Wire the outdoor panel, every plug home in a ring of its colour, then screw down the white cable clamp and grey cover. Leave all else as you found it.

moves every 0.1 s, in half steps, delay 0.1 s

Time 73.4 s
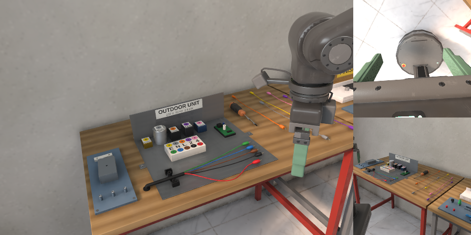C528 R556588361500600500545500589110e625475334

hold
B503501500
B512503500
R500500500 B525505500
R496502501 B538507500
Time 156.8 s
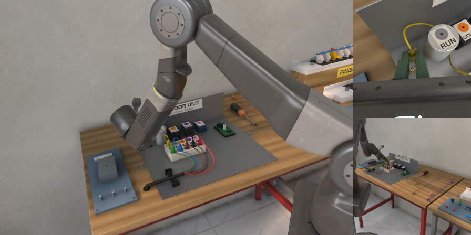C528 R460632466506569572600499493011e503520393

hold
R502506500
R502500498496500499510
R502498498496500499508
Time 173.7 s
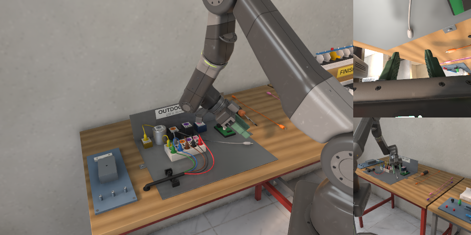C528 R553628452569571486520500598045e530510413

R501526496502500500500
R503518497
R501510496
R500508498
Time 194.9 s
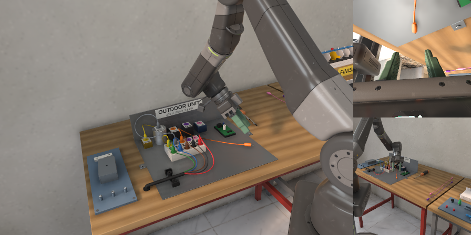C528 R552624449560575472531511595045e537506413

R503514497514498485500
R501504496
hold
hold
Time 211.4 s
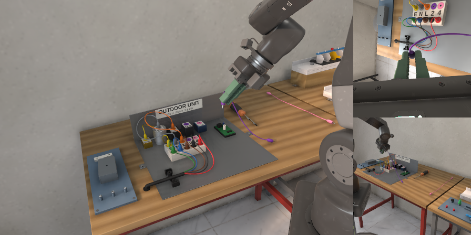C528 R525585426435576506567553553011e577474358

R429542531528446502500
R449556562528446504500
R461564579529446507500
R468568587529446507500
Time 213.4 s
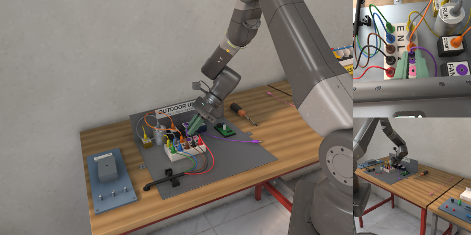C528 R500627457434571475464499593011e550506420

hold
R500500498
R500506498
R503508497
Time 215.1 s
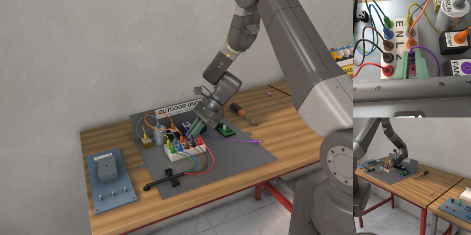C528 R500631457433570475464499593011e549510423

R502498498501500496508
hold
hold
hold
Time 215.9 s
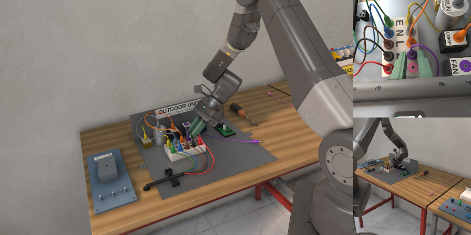C528 R501630458435571475464500593019e550508422

R541438501483502467500
R555434494474502451500
R574444482473504438500
R595460472475506431500
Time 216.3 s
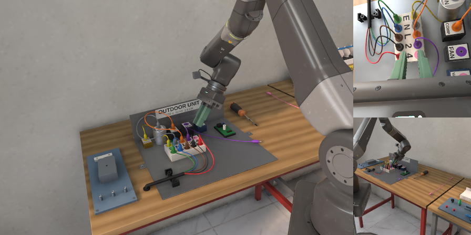C528 R510618458451581466467519593019e551502416

R609476470482508424500
R619492474489508422507
R621506482499508422500
R620518495509508422526
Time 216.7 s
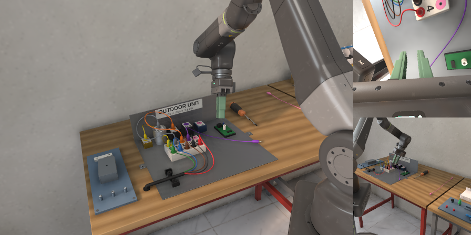C528 R532612453495590456490543590019e550498411

R611528501519508424500
R596536501527506428500
R566546499534504434500
R537550498536500441500
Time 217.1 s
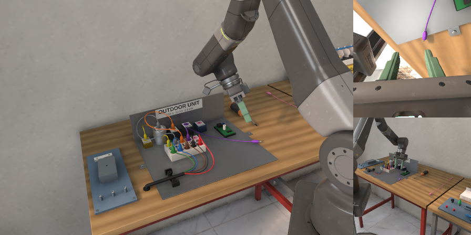C528 R555618453541584465518530594045e546501412

R515542497531498456500
R505530497523498472500
R502516498
R503506497503500497500
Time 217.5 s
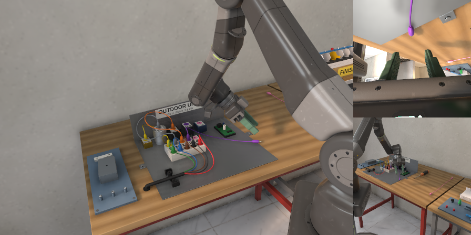C528 R560627453567572483523502597045e536508415

hold
hold
R500510498500500500474
R501522496
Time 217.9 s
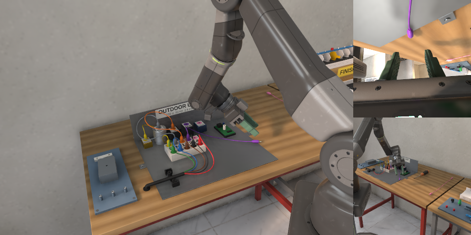C528 R560628453569571483523500597045e535509415

R501528496
R501526496
R501518496
R501510496
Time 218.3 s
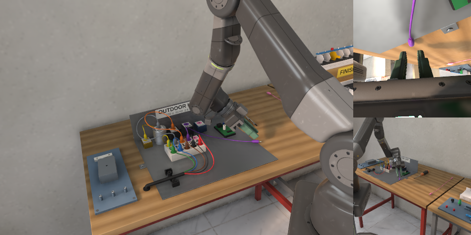C528 R560633453569571483523500597019e533513418

R500508498
R500510498
R500512498
R500514498
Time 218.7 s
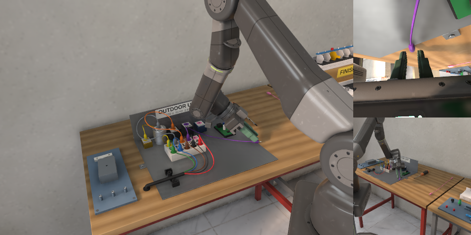C528 R560636453569571483523500597019e533515419

R502514498
R502510498
hold
hold
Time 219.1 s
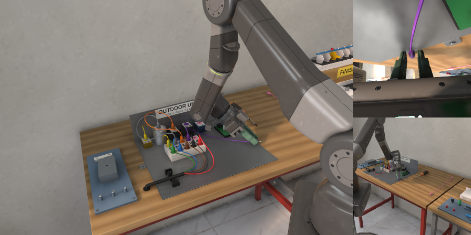C528 R561639453569571483523500597019e532517420

R500500498500500500481
hold
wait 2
R501500496
hold
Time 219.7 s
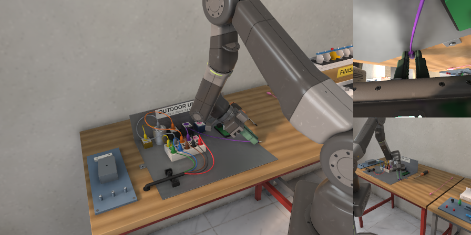C528 R561639453569571483523500597011e532517421

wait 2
R501488496
R497474497500500502500
R485452501498502508500
R468434505495504515500
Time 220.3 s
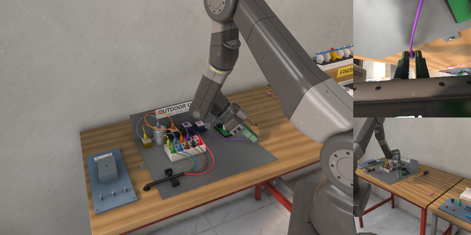C528 R560635453568571483524501597011e532515419

R444420510489506528500
R425412514487508540500
R414408517489510547500
R410410518491510549500
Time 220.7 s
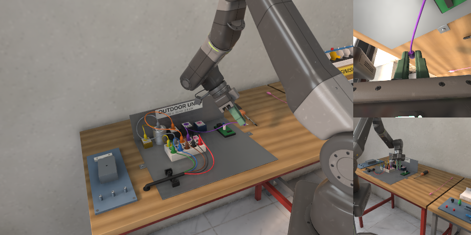C528 R547618456549584475526514595011e538504411

R408414518493508550500
R403418519497508551500
R399426520503508552500
R395436521507508551500
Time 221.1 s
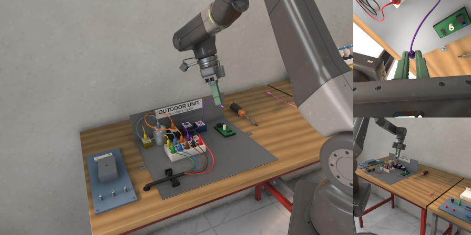C528 R529602460519593469525526593011e545496405

R391444520512508548500
R392450523514510546500
R405474528516510545500
R423504534521510544500
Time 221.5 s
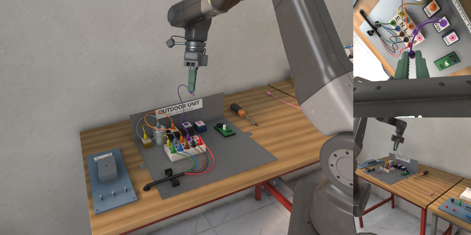C528 R503589466479595478521526594011e547493401

R450546540523512542500
R477576546526514541500
R506594546527514537500
R523598542529516533500
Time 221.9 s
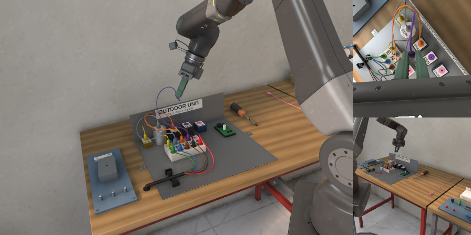C528 R494599475450587496521516596011e548494403

R528590529528518529500
R527580516526516522500
R519566506519512515500
R510550500510508509500
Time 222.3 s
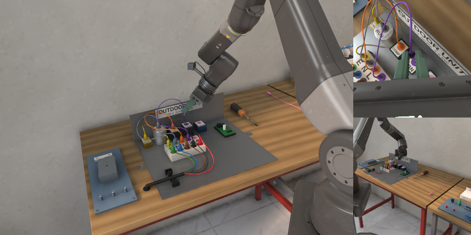C528 R499617481435574519530503595011e552499412

R503532497505504503500
R501516496
R501506496
hold
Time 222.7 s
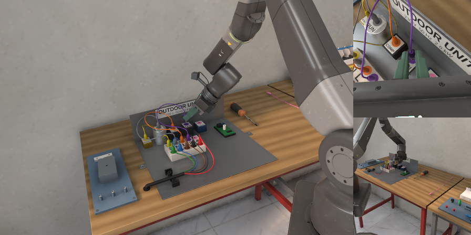C528 R499624481434572523533500594011e552503417

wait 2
R503500497
R503506497
R502510498
R500510498
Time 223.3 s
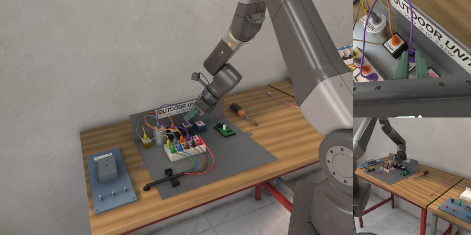C528 R500625481434572523533500594011e552503417

R500508498
R500510498
R500512498
R500514498
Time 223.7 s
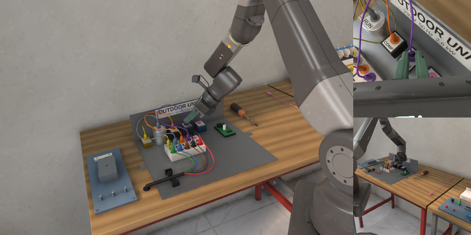C528 R500627481434571523533500594011e551504419

R500516498
R500520498
R498522498
R498524498
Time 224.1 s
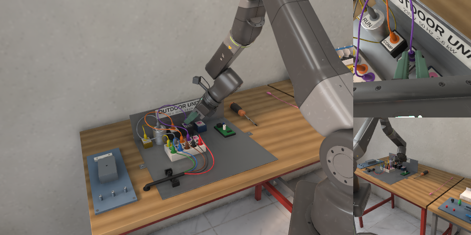C528 R500627481433570523533500595011e551505420

hold
hold
R500508498
R503500497498500498510
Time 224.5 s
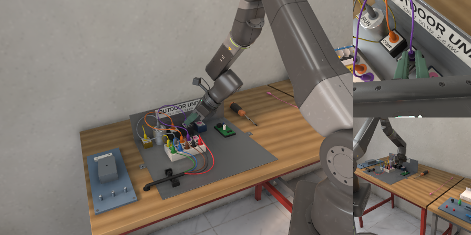C528 R499628481433570523533500595011e551506421

R503500497498500498508
hold
hold
hold
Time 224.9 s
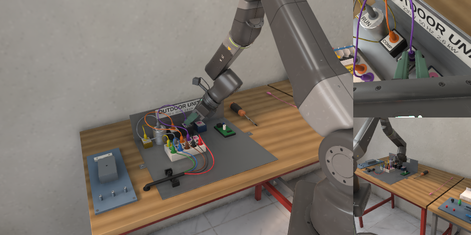C528 R499628481433571523533501595011e551506420

hold
R501496496
R507492495
R513484495500502500500
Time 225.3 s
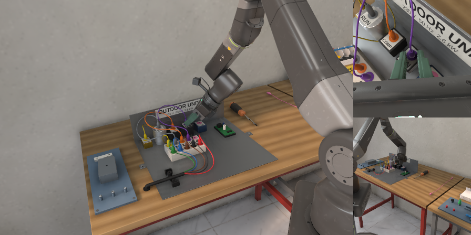C528 R500629481434571523533500595019e551506420

R520468492496506501500
R527454488491514502500
R537442490482528508500
R550436495471542512500
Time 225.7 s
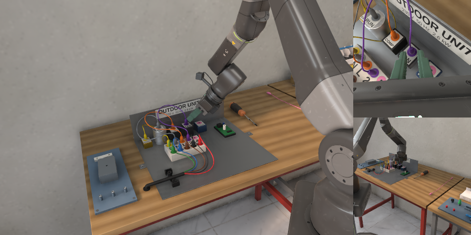C528 R504623480434572524538504593019e554501416

R569444503464552514500
R586454509462558516500
R601464515459560519500
R611470517460560522500
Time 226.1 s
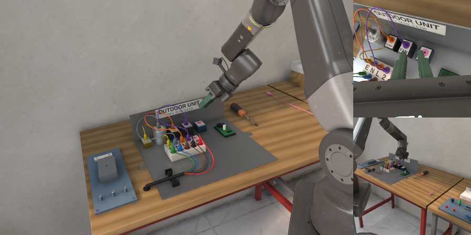C528 R518611480437571530566530569019e563493408

R612476519460562522500
R609478525462562522500
R598486537462560522500
R591496551462562522500
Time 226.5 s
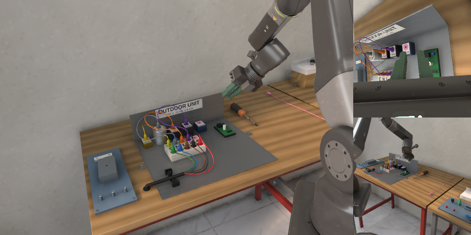C528 R542605485440571537580556522019e574489405

R581508570464562525500
R574516582465562527500
R570522590465562527500
R568522589467564527500
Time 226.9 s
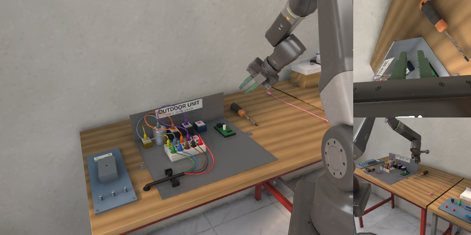C528 R560607499445572543566569470019e581494412

R568520589469564530500
R567520591470564532500
R567522591470564532500
R567520591472564533500
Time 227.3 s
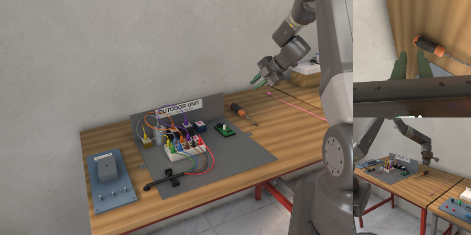C528 R575612519451572550527567430019e587504424

R568520589474564533500
R568520589474564535500
R566520591476564535500
R566522591477564536500
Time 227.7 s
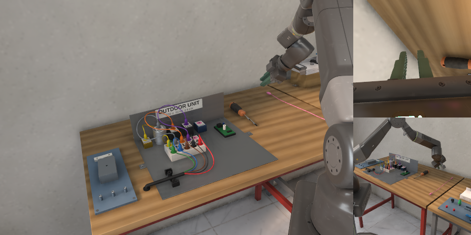C528 R590616539458572556475550417019e592517434

R558526579479564538500
R547532564479562538500
R530540542481560537500
R516544522484556533500
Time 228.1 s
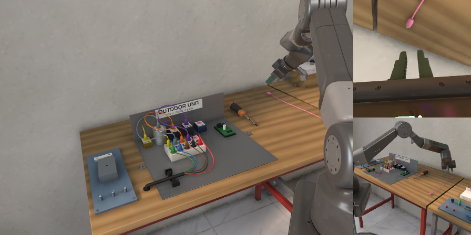C528 R602623556466571561429523433019e597532443

R505536507490542526500
R500526500494528517500
R498512498496514509500
hold
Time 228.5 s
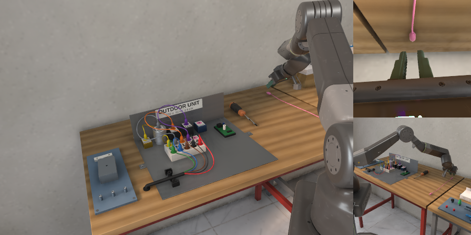C528 R605630559471571564410503457019e596537446

hold
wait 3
R498500498
hold
hold
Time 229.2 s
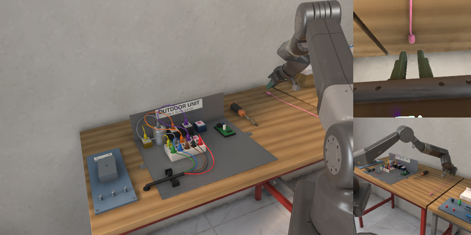C528 R605631559472571564408500460019e596538446

hold
R496512499500502500500
R496528499502504500500
R496534499
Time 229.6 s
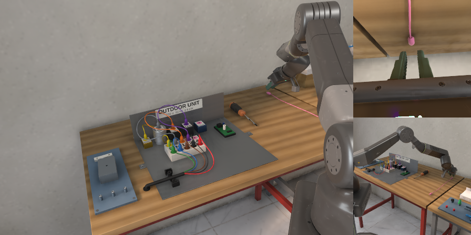C528 R604633559472571565408500461019e596538447

R498526498
R500516498
R500510498
R500504500
